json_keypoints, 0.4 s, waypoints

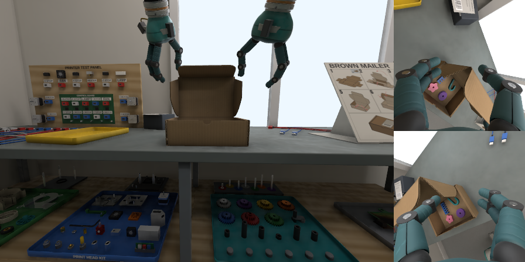R 634 -151 993, 56 8 -82, -47 -79 -39, 72, tips 0 -45 146, 12 44 147, -12 44 147. L 689 112 1021, 61 -4 -79, 64 -56 52, 71, tips 0 45 145, 12 -43 147, -12 -43 147. Base. Head 2 8. Camera 180 3 897, 99 3 -14, 3 -100 0
{"right": {"points": [566.7, -159.9, 1092.1, 655.5, -114.4, 1011.2, 612.8, -187.2, 975.3], "thumb": [0.0, -45.1, 145.5], "index": [11.5, 43.8, 146.7], "middle": [-11.5, 43.6, 146.7]}, "left": {"points": [615.9, 116.5, 1116.5, 718.5, 86.2, 1045.3, 659.8, 137.5, 997.6], "thumb": [0.0, 45.2, 145.5], "index": [11.5, -43.3, 146.9], "middle": [-11.5, -43.4, 146.6]}, "base": [0.0, 0.0, 0.000], "head": [0.035, 0.140]}

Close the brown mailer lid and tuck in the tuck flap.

{"right": {"points": [615.1, -132.3, 1114.1, 718.4, -102.6, 1043.6, 659.3, -155.0, 995.5], "thumb": [0.0, -45.5, 145.5], "index": [11.5, 44.7, 146.5], "middle": [-11.5, 44.2, 146.7]}, "left": {"points": [615.7, 116.0, 1116.2, 718.2, 85.5, 1045.1, 659.4, 136.9, 997.3], "thumb": [0.0, 45.2, 145.6], "index": [11.5, -43.4, 146.9], "middle": [-11.5, -43.7, 146.7]}, "base": [-0.1, 0.0, 0.000], "head": [0.034, 0.139]}
